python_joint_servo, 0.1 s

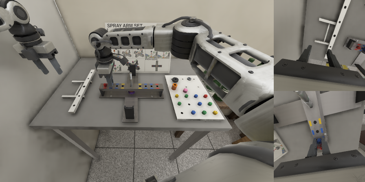R joints 93 11 -100 66 -83 83 -15, 527 -36 69, 0 1 -100, -94 35 1, 15. L joints 100 20 -101 47 102 -92 6, 599 195 148, 0 0 -100, -35 -94 0, 52. Torso joints 458. Base. Head -20 46. Camera 115 -27 417, 65 -24 -72, -34 -94 0
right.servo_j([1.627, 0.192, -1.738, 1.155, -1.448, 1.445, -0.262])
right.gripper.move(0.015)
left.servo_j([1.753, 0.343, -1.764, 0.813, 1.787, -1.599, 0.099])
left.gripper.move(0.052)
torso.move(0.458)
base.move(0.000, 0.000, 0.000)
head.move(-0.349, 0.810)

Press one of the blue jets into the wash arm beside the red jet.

right.servo_j([1.613, 0.191, -1.745, 1.153, -1.456, 1.432, -0.262])
right.gripper.move(0.000)
